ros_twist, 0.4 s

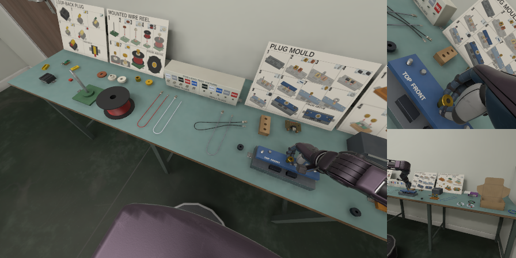R 448 -223 86, 0 1 -100, 97 26 1, 15, tips 13 25 105, 21 52 105, 5 51 105, -8 36 47, -18 35 43. Base. Camera 115 25 601, 51 22 -83, 40 -92 0

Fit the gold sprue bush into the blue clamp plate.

twist: {linear: {x: 0.005, y: -0.001, z: -0.011}, angular: {x: 0.00, y: 0.00, z: 0.00}}
gripper: {position: 0.000}
thumb: {thumb_x: 0.000, thumb_y: 0.000, thumb_z: 0.000}
index: {index_x: 0.000, index_y: 0.000, index_z: 0.000}
middle: {middle_x: 0.000, middle_y: 0.000, middle_z: 0.000}
ring: {ring_x: 0.000, ring_y: 0.000, ring_z: 0.000}
little: {little_x: 0.000, little_y: 0.000, little_z: 0.000}
cmd_vel: {linear: {x: 0.000, y: 0.000}, angular: {z: 0.000}}
